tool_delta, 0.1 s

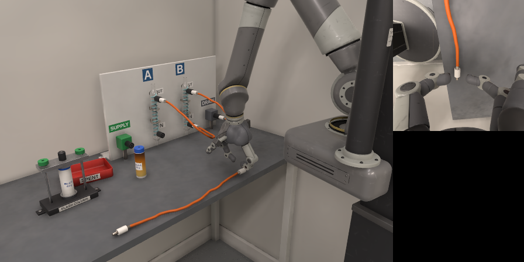R 138 533 1077, 10 98 18, -63 -8 78, 30, tips 0 -28 158, 30 125 157, 0 25 160, -30 125 157. Base. Camera 581, -1 35 94, 100 2 0

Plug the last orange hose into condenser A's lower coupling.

R502499510500501499499t500500500i500500500m500500500r500500500
